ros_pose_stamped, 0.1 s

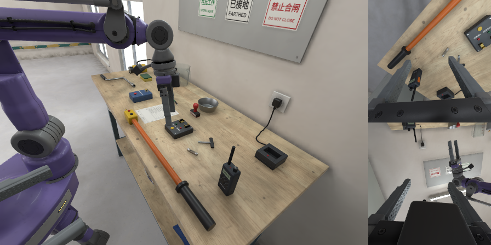R 354 -97 326, 48 87 -7, -85 49 21, 80. L 400 283 225, 15 -5 -99, -12 99 -7, 80. Camera 523 -183 536, -13 81 -58, 98 20 5
right_pose: {position: {x: 0.3540, y: -0.0968, z: 0.3263}, orientation: {x: -0.301, y: 0.666, z: 0.407, w: 0.548}}
right_gripper: {position: 0.0800}
left_pose: {position: {x: 0.4005, y: 0.2832, z: 0.2248}, orientation: {x: -0.064, y: 0.995, z: -0.030, w: 0.071}}
left_gripper: {position: 0.0800}

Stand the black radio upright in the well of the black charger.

right_pose: {position: {x: 0.3540, y: -0.0969, z: 0.3263}, orientation: {x: -0.301, y: 0.666, z: 0.407, w: 0.548}}
left_pose: {position: {x: 0.4151, y: 0.2716, z: 0.2138}, orientation: {x: 0.049, y: 0.997, z: 0.023, w: 0.061}}
